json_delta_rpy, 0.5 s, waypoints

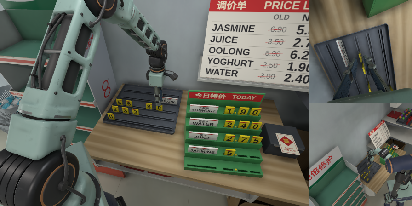R 485 310 90, 1 1 -100, -72 -69 -1, 26. Base. Camera 155 -230 658, 36 64 -68, 85 -53 -5

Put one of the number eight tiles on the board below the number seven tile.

{"arm": {"position": {"x": -0.1, "y": -0.4, "z": -32.3}, "rotation": {"roll": 0.2, "pitch": -0.1, "yaw": 0.3}}}
